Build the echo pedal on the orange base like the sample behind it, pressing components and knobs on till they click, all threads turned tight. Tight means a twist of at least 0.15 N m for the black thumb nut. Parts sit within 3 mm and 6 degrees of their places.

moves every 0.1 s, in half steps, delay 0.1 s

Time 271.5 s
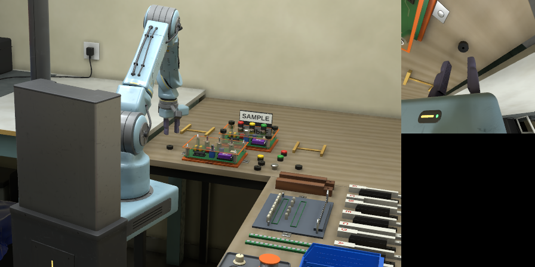C517 R479683828500600500422500437033e475574769

R499524498502492499500
hold
R500500500500500500500
hold
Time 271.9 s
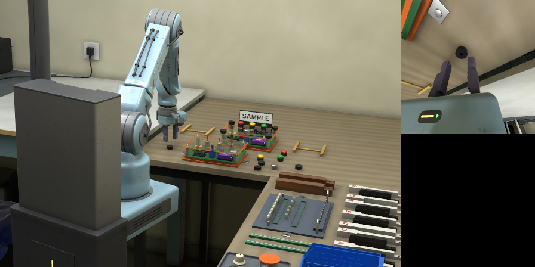C517 R478687828500600501426501432033e476577771

R500500500
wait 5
R499500498
hold
hold
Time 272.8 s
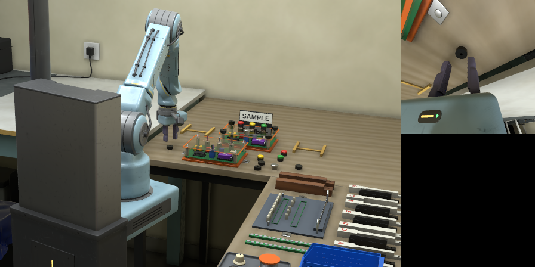C517 R478687828500600501426500432033e476577771

hold
R500514497
R500530497
R499536498
R500532500
